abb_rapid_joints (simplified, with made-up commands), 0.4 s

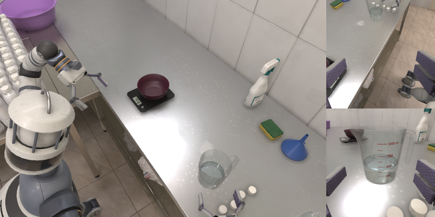R joints 80 74 120 73 164 62 -88, 518 -342 83, 51 85 -14, 85 -52 0, 120. L joints 152 69 107 117 133 80 3, 305 153 289, 36 -65 -67, -89 -46 -3, 120. Torso joints 389. Camera 183 -464 921, 36 52 -77, 83 -56 1
T_ROB_R: MoveAbsJ [80.0,74.4,119.8,73.3,164.4,61.7,-88.0], v10, fine, tool0;
T_ROB_R: g_MoveTo 120.0;
T_ROB_L: MoveAbsJ [152.4,68.8,106.7,117.2,132.6,79.6,3.2], v10, fine, tool0;
T_ROB_L: g_MoveTo 120.0;
Set_torso [389.3];

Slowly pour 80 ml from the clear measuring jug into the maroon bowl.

T_ROB_R: MoveAbsJ [81.0,69.3,118.4,75.3,161.8,55.0,-86.9], v150, fine, tool0;
